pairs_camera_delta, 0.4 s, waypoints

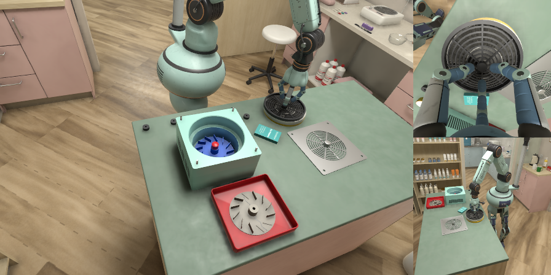R 336 -160 1028, -7 67 74, 58 63 -52, 34, tips 0 -25 147, 22 13 146, -21 12 147. Base. Camera 1560, 7 -67 -74

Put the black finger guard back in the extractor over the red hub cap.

position x=-1 y=+18 z=+18 rotation rx=-0.4 ry=-0.1 rz=+0.1 thumb thumb_x=+0 thumb_y=+0 thumb_z=+0 index index_x=+0 index_y=+0 index_z=+0 middle middle_x=+0 middle_y=+0 middle_z=+0 | base forward=+0 left=+0 turn_left=+0.0
